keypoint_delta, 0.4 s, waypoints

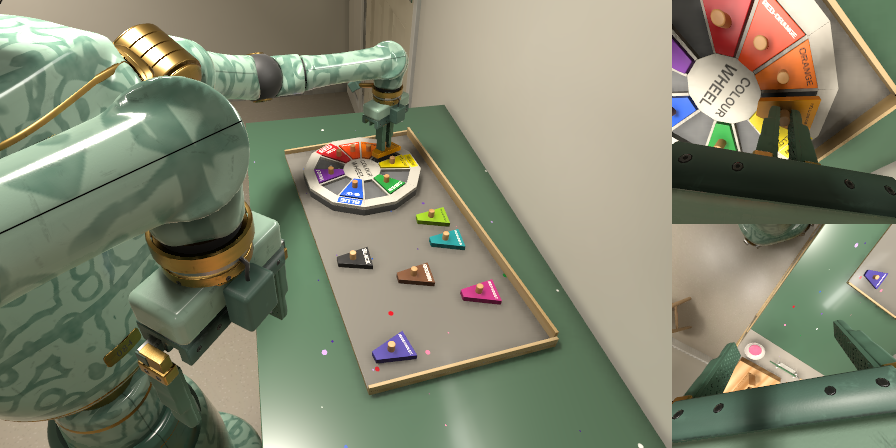R -92 371 247, 0 100 0, 51 0 86, 110. L 107 676 1038, -1 100 1, 70 0 71, 11. Base. Camera 749, -1 67 74, 100 1 0

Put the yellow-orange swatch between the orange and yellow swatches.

R500500500500500500500500500 L500507501492501492507501507 B500500500
